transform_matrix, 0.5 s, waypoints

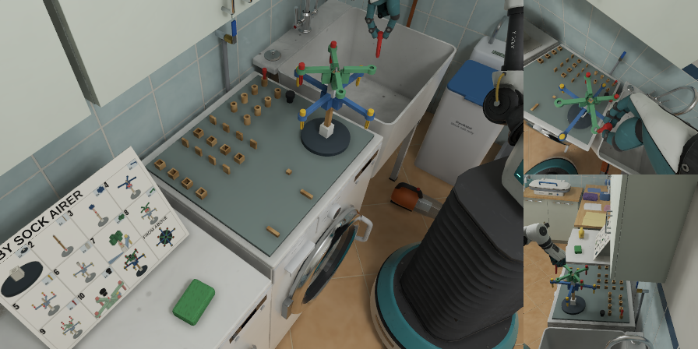R 315 -421 1253, 1 24 -97, 50 -84 -20, 9, tips 15 35 124, 24 59 125, 7 59 125, -10 43 56, -22 42 51. Base. Camera 947 368 1901, -22 -57 -79, -93 36 0
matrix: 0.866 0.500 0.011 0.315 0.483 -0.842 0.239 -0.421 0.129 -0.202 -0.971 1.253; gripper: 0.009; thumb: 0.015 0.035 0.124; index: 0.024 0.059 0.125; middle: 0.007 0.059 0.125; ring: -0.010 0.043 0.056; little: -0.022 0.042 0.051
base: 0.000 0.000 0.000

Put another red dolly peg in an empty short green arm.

matrix: 0.867 0.499 0.005 0.322 0.483 -0.841 0.246 -0.426 0.127 -0.210 -0.969 1.249; gripper: 0.000; thumb: 0.016 0.045 0.122; index: 0.023 0.053 0.124; middle: 0.006 0.054 0.123; little: -0.021 0.041 0.052
base: -0.003 0.003 0.000
